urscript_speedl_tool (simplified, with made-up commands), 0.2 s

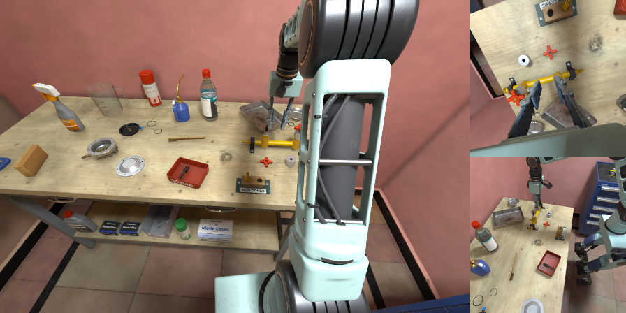R 158 434 577, 0 100 -1, -100 0 8, 34. Camera 589, 0 73 68, 100 0 0

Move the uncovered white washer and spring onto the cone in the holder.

speedl(in_tool([-0.093, 0.106, -0.008, 0.00, 0.00, 0.00]), a=5)
rq_move(195)
